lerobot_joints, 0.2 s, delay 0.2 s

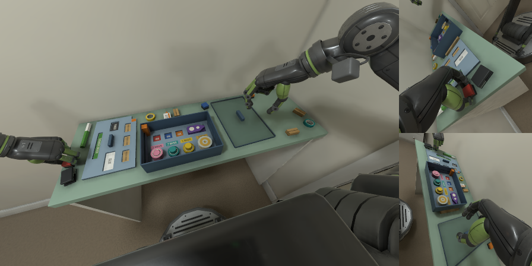R joints 117 87 -87 127 110 -76 -1, 342 -278 1000, 0 -1 -100, 70 71 -1, 43, tips 15 18 124, 24 76 125, 6 76 125, -10 40 66, -21 39 59. L joints 31 66 -18 93 101 -90 -83, 429 382 826, 21 6 -98, 6 100 7, 25, tips 15 -27 124, 24 -67 125, 6 -67 125, -10 -41 58, -21 -41 53. Torso joints 304. Base. Head -15 52. Camera 93 -20 1266, 60 -17 -79, -27 -96 0
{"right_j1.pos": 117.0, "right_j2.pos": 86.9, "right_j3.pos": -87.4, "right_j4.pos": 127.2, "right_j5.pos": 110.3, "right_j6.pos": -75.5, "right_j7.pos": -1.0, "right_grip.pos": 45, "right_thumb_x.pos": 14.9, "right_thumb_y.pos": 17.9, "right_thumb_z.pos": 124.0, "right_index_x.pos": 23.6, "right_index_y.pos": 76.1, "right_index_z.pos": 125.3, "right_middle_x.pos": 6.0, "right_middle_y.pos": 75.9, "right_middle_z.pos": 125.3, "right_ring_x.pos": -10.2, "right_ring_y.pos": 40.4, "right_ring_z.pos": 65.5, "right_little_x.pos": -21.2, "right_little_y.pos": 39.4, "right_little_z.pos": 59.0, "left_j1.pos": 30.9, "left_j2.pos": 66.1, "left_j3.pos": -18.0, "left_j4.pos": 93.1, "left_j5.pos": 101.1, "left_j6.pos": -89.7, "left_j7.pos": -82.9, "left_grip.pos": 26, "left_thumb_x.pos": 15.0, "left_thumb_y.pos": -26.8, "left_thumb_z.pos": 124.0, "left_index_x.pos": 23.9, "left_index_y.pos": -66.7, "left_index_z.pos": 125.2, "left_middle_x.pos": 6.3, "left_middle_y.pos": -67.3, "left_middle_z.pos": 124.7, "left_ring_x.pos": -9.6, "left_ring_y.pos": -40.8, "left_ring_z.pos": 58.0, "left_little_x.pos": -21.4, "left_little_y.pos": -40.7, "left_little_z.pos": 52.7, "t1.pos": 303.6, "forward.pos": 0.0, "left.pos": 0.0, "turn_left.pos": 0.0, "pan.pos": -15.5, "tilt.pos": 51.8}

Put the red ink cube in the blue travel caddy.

{"right_j1.pos": 117.0, "right_j2.pos": 86.9, "right_j3.pos": -87.4, "right_j4.pos": 127.1, "right_j5.pos": 110.3, "right_j6.pos": -75.5, "right_j7.pos": -1.0, "right_grip.pos": 44, "right_thumb_x.pos": 14.7, "right_thumb_y.pos": 18.0, "right_thumb_z.pos": 124.0, "right_index_x.pos": 23.5, "right_index_y.pos": 76.7, "right_index_z.pos": 125.0, "right_middle_x.pos": 6.0, "right_middle_y.pos": 75.9, "right_middle_z.pos": 125.2, "right_ring_x.pos": -10.3, "right_ring_y.pos": 40.4, "right_ring_z.pos": 65.6, "right_little_x.pos": -20.8, "right_little_y.pos": 39.5, "right_little_z.pos": 59.1, "left_j1.pos": 42.0, "left_j2.pos": 65.4, "left_j3.pos": -18.2, "left_j4.pos": 94.4, "left_j5.pos": 103.0, "left_j6.pos": -98.0, "left_j7.pos": -75.2, "left_grip.pos": 11, "left_thumb_x.pos": 16.9, "left_thumb_y.pos": -43.3, "left_thumb_z.pos": 119.4, "left_index_x.pos": 22.8, "left_index_y.pos": -58.9, "left_index_z.pos": 123.1, "left_middle_x.pos": 6.0, "left_middle_y.pos": -59.6, "left_middle_z.pos": 122.0, "left_ring_x.pos": -9.6, "left_ring_y.pos": -41.8, "left_ring_z.pos": 56.0, "left_little_x.pos": -21.4, "left_little_y.pos": -41.7, "left_little_z.pos": 50.7, "t1.pos": 303.7, "forward.pos": 0.0, "left.pos": -0.1, "turn_left.pos": 0.0, "pan.pos": -15.5, "tilt.pos": 51.8}
